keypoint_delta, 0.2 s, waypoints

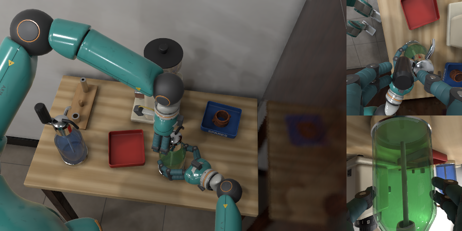R 43 1042 491, -67 38 64, -69 0 -72, 81, tips 0 -50 146, 12 49 147, -12 47 147. L 15 858 456, 0 100 0, 29 0 96, 38, tips 0 28 145, 12 -27 147, -12 -27 147. Base. Camera 1142, 4 85 53, 100 -4 0

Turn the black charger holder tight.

R500501500490502489510501511t500524498i500482499m500483499 L500501500500500500500500500t500500500i500500500m500500500 B500500500
